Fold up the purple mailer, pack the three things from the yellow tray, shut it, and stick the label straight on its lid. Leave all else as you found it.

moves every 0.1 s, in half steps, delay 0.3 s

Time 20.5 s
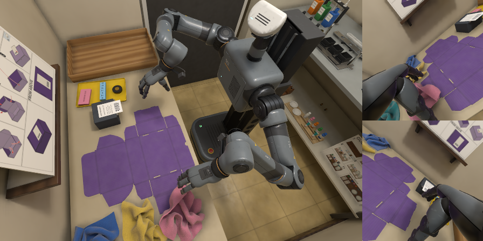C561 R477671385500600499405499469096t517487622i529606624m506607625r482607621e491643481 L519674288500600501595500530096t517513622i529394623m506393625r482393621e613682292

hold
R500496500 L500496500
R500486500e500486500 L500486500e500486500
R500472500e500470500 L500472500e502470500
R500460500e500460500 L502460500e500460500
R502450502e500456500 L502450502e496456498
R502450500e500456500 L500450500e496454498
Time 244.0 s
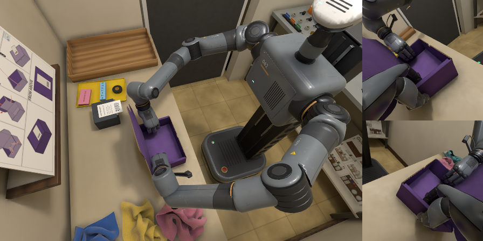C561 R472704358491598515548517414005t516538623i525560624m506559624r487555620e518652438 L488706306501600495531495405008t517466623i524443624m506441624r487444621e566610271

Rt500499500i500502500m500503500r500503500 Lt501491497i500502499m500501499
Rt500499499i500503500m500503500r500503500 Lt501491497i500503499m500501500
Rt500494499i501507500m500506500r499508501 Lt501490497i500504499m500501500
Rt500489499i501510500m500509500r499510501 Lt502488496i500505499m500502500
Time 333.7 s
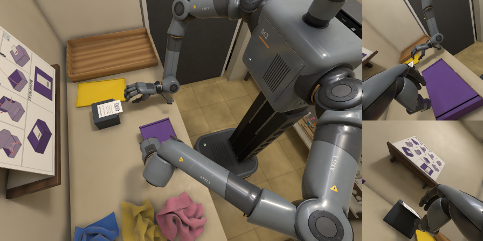C561 R444690385421556473447417482031t517523624i526570625m506571625r485571621e507614454 L482671310498600504541504409034t517478624i526428625m506428625r485427621e569601251

R482506491498498502500
R463512481498498504500
R457514477498498504500
R455514477498498506500
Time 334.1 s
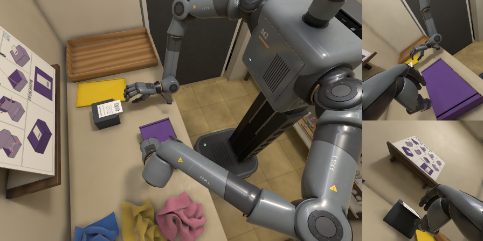C561 R443690385421556473447417482031t517523624i526570625m506571625r485571621e507614454 L482670310499600504541504409034t517478624i526428625m506428625r485427621e569601251

R455512481498498506500
R457508483498500506500
R474504491
hold
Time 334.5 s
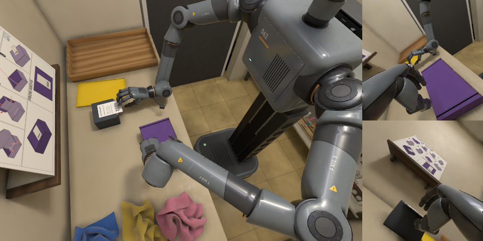C561 R433693379420552471451414482031t517523624i526570625m506571625r485571621e506619447 L481671310499600504541504409034t517478624i526428625m506428625r485427621e569601251

hold
Rt500503500i500496500m500496500r500498500
Rt500505500i499494500m500494500r500496500
Rt500505500i499494500m500494500r500496500
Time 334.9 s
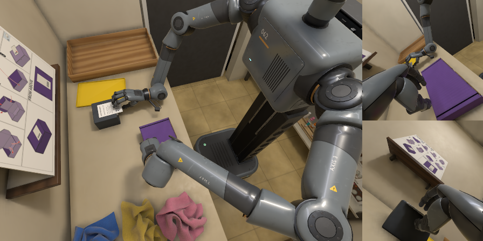C561 R429694378419550471453413483031t517523624i526570625m506571625r485571621e506623442 L482671310499600504541504409034t517478624i526428625m506428625r485427621e569601251

Rt500505500i499494500m500494500r500496500
Rt500504500i499494500m500494500r500496500
Rt500504500i499493500m500494500r500496500
Rt500505500i499493499m500493499r500496500
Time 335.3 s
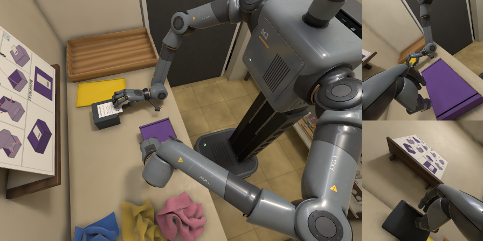C561 R429694378419550471453413483020t517528624i525564625m506564625r486567621e506623442 L482671310499600504541504409034t517478624i526428625m506428625r485427621e569601251

Rt500505500i499493499m500493499r500496500
Rt500505500m500494500r500496500
Rt500505500i500499500m500500499r500495500
Rt500506500i500501500m500501499r500495500
